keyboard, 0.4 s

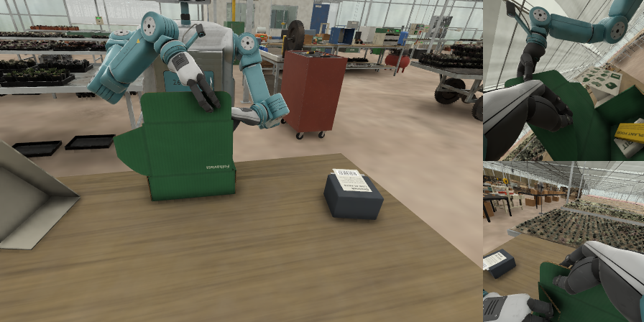R -64 183 603, 53 84 9, 18 -1 -98, 0, tips 18 39 124, 23 51 125, 3 51 125. L -67 298 648, -58 71 -40, 58 71 41, 0, tips 15 -40 124, 21 -50 126, 4 -48 124. Base. Camera 1287, 2 49 87, 100 -3 0

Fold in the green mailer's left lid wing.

R> thumb -1 0 -1 middle 0 -1 -1 L> a6 s11 q1
